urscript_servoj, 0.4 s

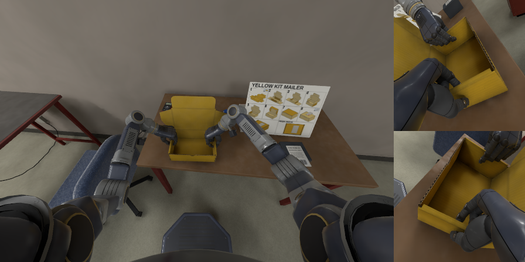R joints 25 50 -60 62 73 -85 -59, 493 -86 43, -19 -9 -98, 5 99 -10, 3, tips 14 27 123, 19 45 118, 6 46 63, -10 44 56, -22 42 50. L joints 27 35 -31 67 63 -92 -80, 504 131 50, 0 -15 -99, -6 99 -15, 2, tips 15 -30 124, 18 -49 121, 6 -47 62, -10 -42 56, -22 -42 51. Torso joints 611. Base. Head 0 52. Camera 106 0 666, 62 0 -78, 0 -100 0
servoj([0.4341, 0.8669, -1.0438, 1.0797, 1.2755, -1.4851, -1.0289]) # right
rq_move(247) # right
set_thumb([0.014, 0.027, 0.123]) # right
set_index([0.019, 0.045, 0.118]) # right
set_middle([0.006, 0.046, 0.063]) # right
set_ring([-0.010, 0.044, 0.056]) # right
set_little([-0.022, 0.042, 0.050]) # right
servoj([0.4652, 0.6150, -0.5367, 1.1725, 1.0991, -1.6091, -1.4012]) # left
rq_move(249) # left
set_thumb([0.015, -0.030, 0.124]) # left
set_index([0.018, -0.049, 0.121]) # left
set_middle([0.006, -0.047, 0.062]) # left
set_ring([-0.010, -0.042, 0.056]) # left
set_little([-0.022, -0.042, 0.051]) # left
set_torso([0.611])
set_base([0.000, 0.000, 0.0000])
set_head([-0.0011, 0.8994])

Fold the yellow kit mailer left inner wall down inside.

servoj([0.4295, 0.8588, -1.0381, 1.0511, 1.2858, -1.4739, -1.0530]) # right
rq_move(255) # right
set_thumb([0.017, 0.060, 0.110]) # right
set_index([0.022, 0.028, 0.108]) # right
set_middle([0.006, 0.045, 0.063]) # right
set_little([-0.021, 0.042, 0.050]) # right
servoj([0.4559, 0.6076, -0.5376, 1.1279, 1.0995, -1.5846, -1.4322]) # left
rq_move(255) # left
set_thumb([0.019, -0.067, 0.107]) # left
set_index([0.022, -0.029, 0.109]) # left
set_middle([0.006, -0.045, 0.064]) # left
set_ring([-0.011, -0.043, 0.056]) # left
set_torso([0.609])
set_base([0.000, 0.000, -0.0006])
